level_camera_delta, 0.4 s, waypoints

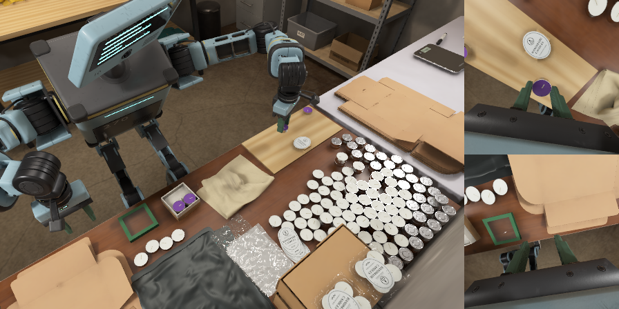R -404 668 351, -1 100 0, -80 -1 -60, 50. L 168 698 737, 0 100 1, -53 1 -85, 36. Base. Camera 789, -1 76 65, 100 2 0

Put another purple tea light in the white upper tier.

R500500500 L371501409499500501495
